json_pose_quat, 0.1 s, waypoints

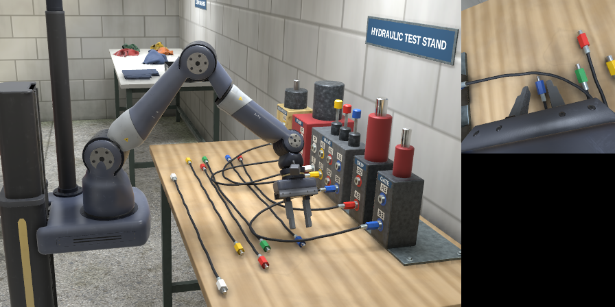R 561 -225 60, 3 -50 -87, -100 -5 -1, 36. Base. Camera 50 -1508 694, 23 93 -30, 97 -23 2
{"arm": {"position": [0.561, -0.225, 0.060], "rotation": [0.176, 0.698, -0.668, 0.189], "gripper": 0.036}, "base": [0.000, 0.000, 0.000]}

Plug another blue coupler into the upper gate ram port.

{"arm": {"position": [0.561, -0.225, 0.050], "rotation": [0.175, 0.700, -0.666, 0.190], "gripper": 0.033}}
